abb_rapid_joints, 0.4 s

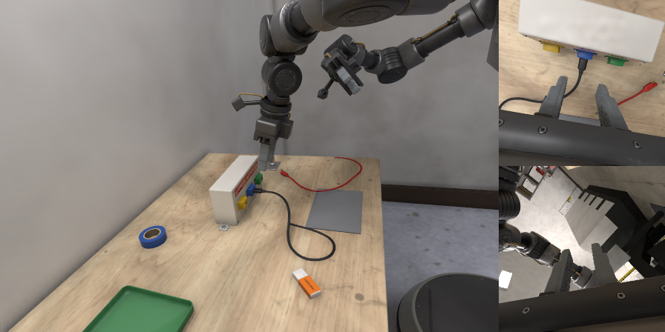R joints 55 12 -51 89 -58 26 -5, 452 121 270, -37 92 -10, -53 -30 -79, 28. L joints 98 38 -112 91 -65 -7 -32, 615 321 131, 26 2 -97, 10 -100 0, 40. Torso joints 774. Camera 320 925 435, 45 -79 -42, -89 -44 -12
T_ROB_R: MoveAbsJ [55.3,11.6,-51.2,89.2,-58.1,25.5,-5.2], vmax, fine, tool0;
T_ROB_R: g_MoveTo 27.9;
T_ROB_L: MoveAbsJ [98.3,38.4,-112.1,91.3,-64.9,-6.8,-31.9], vmax, fine, tool0;
T_ROB_L: g_MoveTo 40.5;
Set_torso [774.0];

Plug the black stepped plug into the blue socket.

T_ROB_R: MoveAbsJ [55.3,11.6,-51.2,89.3,-58.1,25.5,-5.2], vmax, fine, tool0;
T_ROB_L: MoveAbsJ [100.4,39.0,-111.2,93.2,-67.4,-5.6,-30.6], vmax, fine, tool0;
